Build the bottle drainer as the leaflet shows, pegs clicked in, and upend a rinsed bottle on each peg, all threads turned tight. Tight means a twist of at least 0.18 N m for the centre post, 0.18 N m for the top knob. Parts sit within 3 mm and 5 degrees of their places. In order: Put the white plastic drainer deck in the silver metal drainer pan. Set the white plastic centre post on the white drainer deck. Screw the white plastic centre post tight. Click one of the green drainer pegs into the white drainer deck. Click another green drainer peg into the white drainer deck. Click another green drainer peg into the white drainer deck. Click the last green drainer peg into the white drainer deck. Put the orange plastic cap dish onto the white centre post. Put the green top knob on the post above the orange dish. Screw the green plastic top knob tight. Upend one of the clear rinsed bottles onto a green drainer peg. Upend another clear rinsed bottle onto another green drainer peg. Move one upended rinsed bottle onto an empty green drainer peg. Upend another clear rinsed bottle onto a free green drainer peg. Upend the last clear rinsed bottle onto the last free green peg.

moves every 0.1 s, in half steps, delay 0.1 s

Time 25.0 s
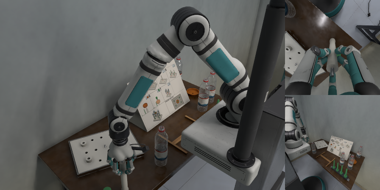C533 R473711439500600500411500453026t500479647i522493646m512516646r487519646l481494647e533566450

Ri496501500r503496500l500500499
Ri495501500r503496500
Rt500504498i497501498m497496498r502497498l505501498
Rt500510495i491503494m493490494r506492494l513504494
Rt500514493i485505490m489485491r509487490l519506490
Rt500514493i483506490m489485491r510485490l519506490
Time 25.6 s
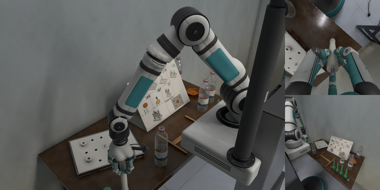C533 R473711439500600500411500453020t500482646i518494646m511515646r490515646l483495646e533566450

Rl518505490
Ri484505491
Rm490485490
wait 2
R502488502
R502478502
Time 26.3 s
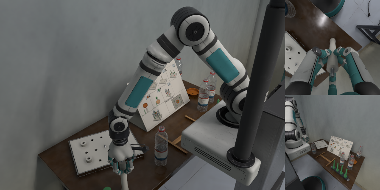C533 R473711439500600500411500453020t500482646i518494646m511515646r490515646l483495646e533566450

R504474500
R504476500
R502484500
hold
hold
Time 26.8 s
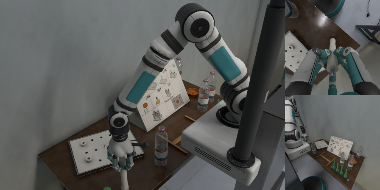C533 R473706439500600500411500453020t500482646i518494646m511515646r490515646l483495646e536564451

hold
R504484502
R502468504500496502500
R494454521500482502500
R487450540500468500500
R475456563500460498500
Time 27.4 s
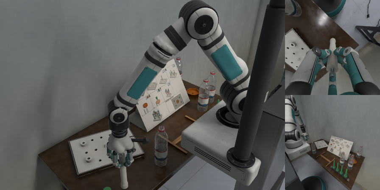C533 R472700441499600500414500448020t500482646i518494646m511515646r490515646l483495646e540561452

R469466578500456500500
R466478587500454500500
R464488589500454500500
R464498589500452500500
R464506587502448502500
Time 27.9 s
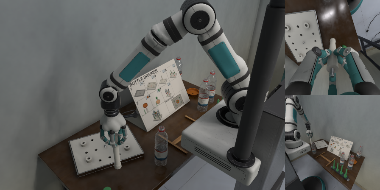C533 R463692462500600499443500418020t500482646i518494646m511515646r490515646l483495646e539561461

R464510585502446502500m489485490r509485490l518504490
R464514585500446500500
R462514587500444500500
R462512585502444502500
R465508583502448502500
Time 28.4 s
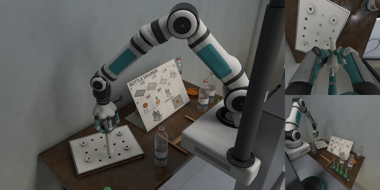C533 R452696486501600499491499400020t500482646i518494646m510515646r489514646l483494646e530569471

R469506576500454502500
R474504557500468502500
R486500536500482502500
R496498515502492502500
R500496504
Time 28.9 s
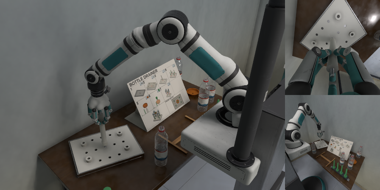C533 R443698504500600499527499404020t500482646i518494646m510515646r489514646l483494646e524577479

hold
hold
R504504500
R504510500
R504512500
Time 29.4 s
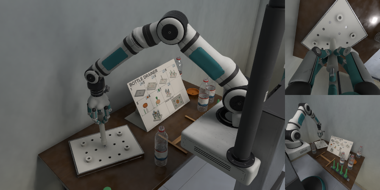C533 R443698504500600500527500404020t500482646i518494646m510515646r489514646l483494646e523577479

R504512500i484504491m489485489
R504510500
R504508500
R504510500
R504514500
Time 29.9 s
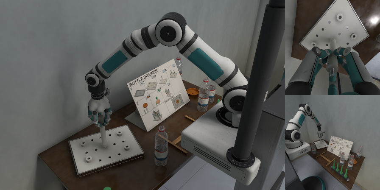C533 R443702504500600500527500404020t500482647i518494646m510515646r489514646l483494646e522579480

hold
R502500500
hold
hold
R500500502500542500500
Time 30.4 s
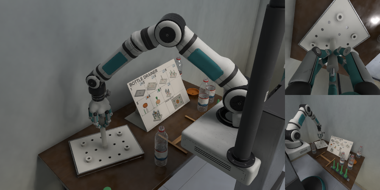C533 R443704504500600500527500404020t500482646i518494646m510515646r490514646l483494646e521580480

R500500502500586500500
R502500500500602500500
R502500500500604500500
R502500500500604500500
R502500500500604500500
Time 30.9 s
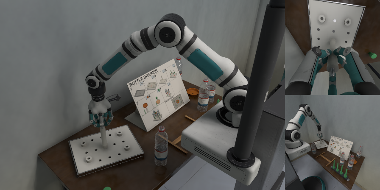C533 R443704504500600501449501414020t500482646i518494646m511514646r490514646l483494646e521580480

R502500500500604500500
R502500500500604502500
R502500500500604502500
R502500500500604500500
R502500500500604500500
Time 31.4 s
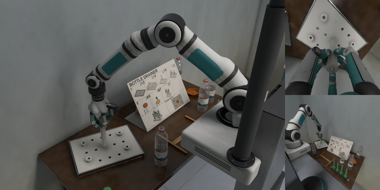C533 R443704504500600501400500494020t500482647i517494646m511514646r490514646l483494646e521580480

R502500500500604502500
R502500500500604502500
R502500500500606500500
R500500500500606500500
R500500500500604502500
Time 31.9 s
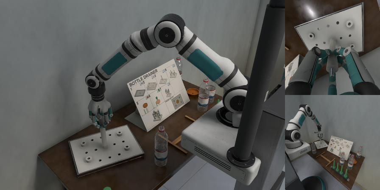C533 R443704504501600500440500580020t500482647i517494646m510514646r490514646l483494646e521580480

R502500500500604502500
R500500500500604502500
R500500500500604500500
R500500500500604500500
R500500500500604502500
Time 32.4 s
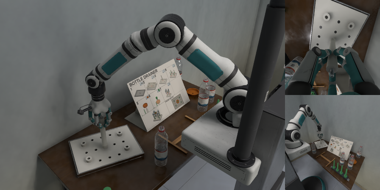C533 R443704504501600500534500594020t500482646i517494646m510515645r489514646l483494646e521580480

R500500500502604502500i485504492r509485490
R500500500502604500500
R500500500500604500500
R500500500500604502500
R500500500502596500500
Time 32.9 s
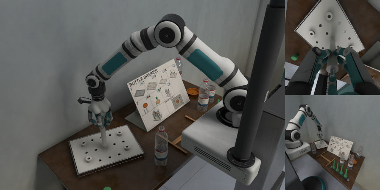C533 R443704504500600499597500524020t500482646i517494646m510515646r489514646l483495646e521580480

R500500500502560500500
R500500500500522500500
hold
hold
R502500500500498502500t500506497i492502496m494492495r505492495l510502495
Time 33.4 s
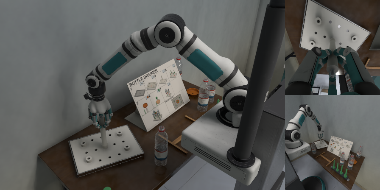C533 R443704504500600499599499488020t500482646i517494646m510515646r489515646l483495646e521580480

R504498500500496502500t500499500i499500500m500499500r500499500l501500500
R504498500502496500500i501500500m501500500r500501500l499500500
R502498500502496500500m501500500r500501500
R502500500500494500500t500500499i501500499m500500499r500501499l500500499
R504500502500488500500t500499499m500501499r499500499l499500499
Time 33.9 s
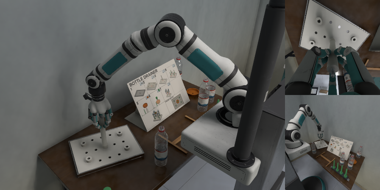C533 R443704504500600500600500491024t500480647i519494646m511517646r488517647l481494647e521580480

R504498502500454500500t500495500i504498500m503503500r497503500l495498500
R504498500500416500500t500494500i505498500m504504500r497504500l494498500
R504498500498400500500i504498501m503503501
R502498500498396500500t500499500l498499500
R502498500500396500500
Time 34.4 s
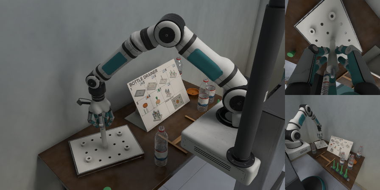C533 R444704504500600500585500553034t500474646i524492646m514520646r485520646l476492646e521580480

R504498500500396500500l501500500
R504496500500396500500
R504496502500398502500
R502498500498398500500
R502498500498396500500
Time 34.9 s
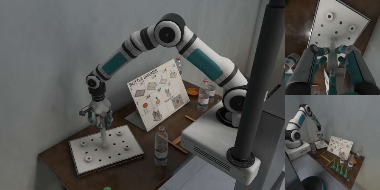C533 R444704504500600500503500600034t500475646i524492646m515521647r485520646l476492646e521580480

R502498500500396500500
R504498500500396500500
R504498500500396500500
R504498502500398500500
R502498502500398500500
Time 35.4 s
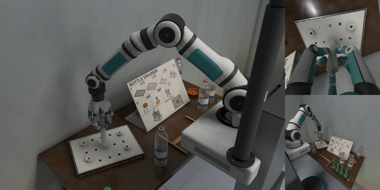C533 R444704504500600500418500557034t500475646i524492646m515521647r485521646l476492646e521580480

R502498500498396500500
R504498500498396500500
R504498500500396500500
R502496500500396502500
R502496500500396502500
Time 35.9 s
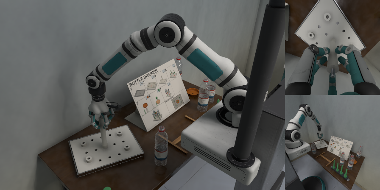C533 R444704504500600500408500462034t500475646i524492646m515521647r485521646l476492646e521580480

R504498500500396500500
R504498500500398500500
R502498500500398500500
R502498500500396500500
R504498500500396500500i499500500m500499500
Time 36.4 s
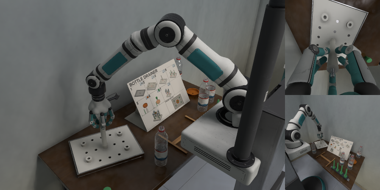C533 R443704504500600500481500402034t500475646i524492646m515521647r485521646l476492646e521580480

R504498500500396500500t500504500i496501500m498496500r502497500l504501500
R504498500500396502500m497496500
R502498500498396502500t500504500i495502500m497496500l504501500
R502496502500398500500t500504500i495502500m497496500r503497500l505502500
R504496502500424500500t500504500i495502500m497496500r502497500
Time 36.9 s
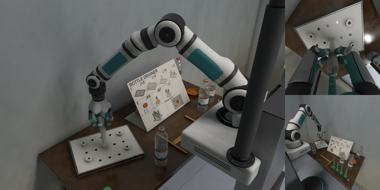C533 R443704504500600500572500431026t500479646i520493647m512517647r487518646l480493647e521580480

R504498500500466500500t500504500i495502500m500499500r502497500l505502500
Rt500499500i499500499r501498500l500500499
Rt500505498i492502496m495492496r504495497l508503496
R504500500500528500500t500510494i486504491m490486491r509489492l514506491
R502498500500570500500t500514493i481506489m488483489r511486490l519507489
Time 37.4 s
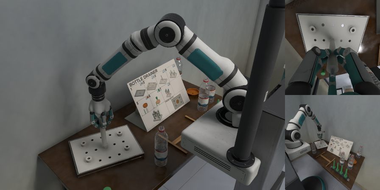C533 R444704504500600500585500448022t500481647i518494647m511515647r488516646l482493647e521580480

R502498500500596500500m488485489
R504498500500602500500
R504496500500602500500m487485489
R502496500500604500500
R502498500500604500500
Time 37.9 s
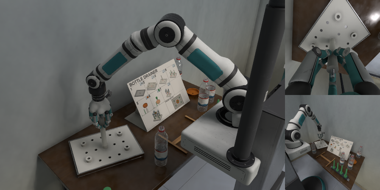C533 R444704504500600500512500401020t500483646i517495646m511514647r489516646l483494646e521580480

R502496500502602500500
R502496500502602500500
R502498500500602500500
R502498500500604502500
R502498500500604502500
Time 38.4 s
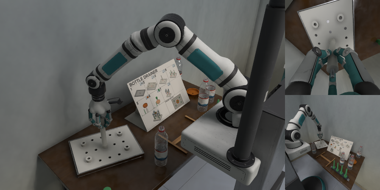C533 R444705504500600500424500435020t500483646i517495646m511514647r489516646l483494646e521580480

R502496500500602500500
R502496500500602500500
R502498500500602500500
R502496502500604500500t500512493i483506490m487486489r509486491l518505490
R502496502500604500500
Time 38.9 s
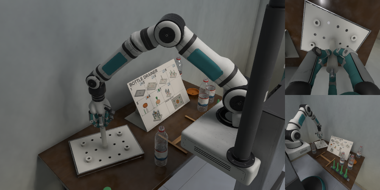C533 R444705504500600500407500537020t500482646i517494646m511514647r489515646l483494646e521580480

R502498502500602500500
R502498502500602500500
R504496502500604500500
R504496502502604500500
R504498500502602500500
